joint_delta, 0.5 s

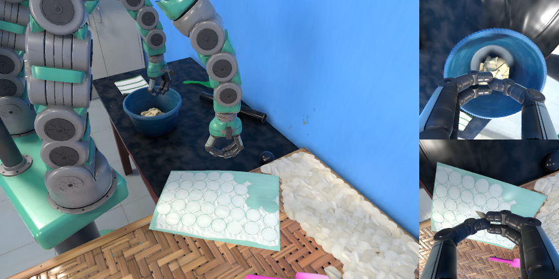R joints 32 5 -8 32 24 13 -12, 411 -417 168, -1 0 -100, 82 -57 0, 0, tips 0 -7 129, 12 3 130, -12 3 131. L joints -23 9 -2 27 4 15 32, 507 12 161, 1 0 -100, -98 -19 0, 0, tips 0 8 129, 12 -2 131, -12 -1 130. Camera -96 -839 794, 55 52 -65, 69 -72 0

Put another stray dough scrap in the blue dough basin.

R373491487511554499578500t500505497i500496498m500495498 L519513507529489449479500t500495497i500505497m500503498
